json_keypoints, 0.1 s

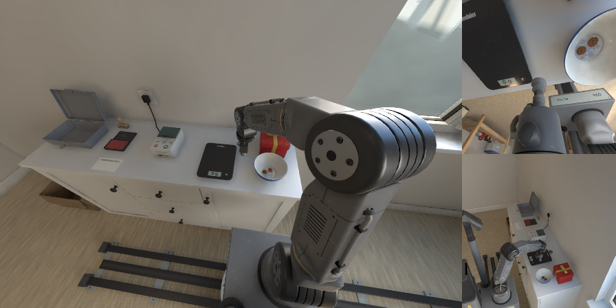R 445 169 120, 2 1 -100, 0 -100 -1, 0. Base. Head 8 50. Camera 16 162 628, 64 9 -77, 14 -99 0
{"arm": {"points": [443.1, 167.2, 239.7, 445.1, 179.0, 119.9, 445.1, 159.0, 119.6]}, "base": [0.0, 0.0, 0.000], "head": [0.138, 0.874]}

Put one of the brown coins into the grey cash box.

{"arm": {"points": [449.2, 219.9, 239.2, 452.5, 233.4, 119.6, 452.5, 213.4, 119.0]}, "head": [0.136, 0.874]}
